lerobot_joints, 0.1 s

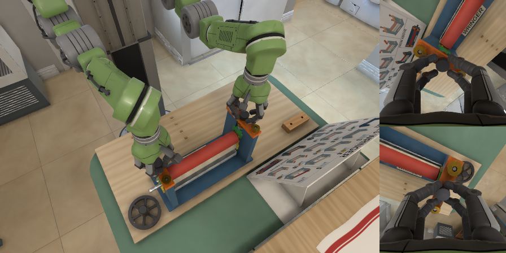R joints -7 9 77 23 127 138 -159, 577 -136 231, 0 0 -100, 41 -91 0, 2, tips 19 -8 146, 18 10 147, -18 8 146, -18 -8 146. L joints -4 11 63 43 112 157 148, 574 163 239, 0 0 -100, -85 -53 0, 18, tips 18 17 147, 18 -17 147, -18 -17 147, -18 17 147. Torso joints 839. Base. Camera 851 -181 800, -48 26 -83, 51 86 -3
{"right_j1.pos": -7.2, "right_j2.pos": 8.7, "right_j3.pos": 77.1, "right_j4.pos": 22.5, "right_j5.pos": 127.3, "right_j6.pos": 138.1, "right_j7.pos": -159.4, "right_grip.pos": 2, "right_thumb_x.pos": 18.9, "right_thumb_y.pos": -8.1, "right_thumb_z.pos": 146.5, "right_index_x.pos": 18.4, "right_index_y.pos": 10.0, "right_index_z.pos": 146.6, "right_middle_x.pos": -18.4, "right_middle_y.pos": 8.5, "right_middle_z.pos": 145.9, "right_ring_x.pos": -18.4, "right_ring_y.pos": -8.4, "right_ring_z.pos": 146.4, "left_j1.pos": -4.1, "left_j2.pos": 10.5, "left_j3.pos": 63.2, "left_j4.pos": 42.7, "left_j5.pos": 111.7, "left_j6.pos": 157.3, "left_j7.pos": 147.8, "left_grip.pos": 14, "left_thumb_x.pos": 18.4, "left_thumb_y.pos": 17.0, "left_thumb_z.pos": 146.6, "left_index_x.pos": 18.4, "left_index_y.pos": -17.2, "left_index_z.pos": 146.7, "left_middle_x.pos": -18.4, "left_middle_y.pos": -17.2, "left_middle_z.pos": 146.8, "left_ring_x.pos": -18.4, "left_ring_y.pos": 17.4, "left_ring_z.pos": 146.7, "t1.pos": 839.2, "forward.pos": 0.0, "left.pos": 0.0, "turn_left.pos": 0.0}

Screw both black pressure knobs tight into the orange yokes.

{"right_j1.pos": -7.2, "right_j2.pos": 8.8, "right_j3.pos": 77.2, "right_j4.pos": 22.3, "right_j5.pos": 127.2, "right_j6.pos": 138.3, "right_j7.pos": -159.6, "right_grip.pos": 1, "right_thumb_x.pos": 18.5, "right_thumb_y.pos": -8.8, "right_thumb_z.pos": 146.8, "right_index_x.pos": 18.4, "right_index_y.pos": 8.5, "right_index_z.pos": 146.2, "right_middle_x.pos": -18.4, "right_middle_y.pos": 9.3, "right_middle_z.pos": 146.4, "right_ring_x.pos": -18.4, "right_ring_y.pos": -7.1, "right_ring_z.pos": 145.8, "left_j1.pos": -4.1, "left_j2.pos": 10.3, "left_j3.pos": 63.0, "left_j4.pos": 43.0, "left_j5.pos": 112.2, "left_j6.pos": 156.8, "left_j7.pos": 148.2, "left_grip.pos": 8, "left_thumb_x.pos": 18.4, "left_thumb_y.pos": 12.0, "left_thumb_z.pos": 146.5, "left_index_x.pos": 18.4, "left_index_y.pos": -12.2, "left_index_z.pos": 146.7, "left_middle_x.pos": -18.4, "left_middle_y.pos": -12.2, "left_middle_z.pos": 146.8, "left_ring_x.pos": -18.4, "left_ring_y.pos": 12.4, "left_ring_z.pos": 146.7, "t1.pos": 837.0, "forward.pos": 0.1, "left.pos": 0.1, "turn_left.pos": 0.0}
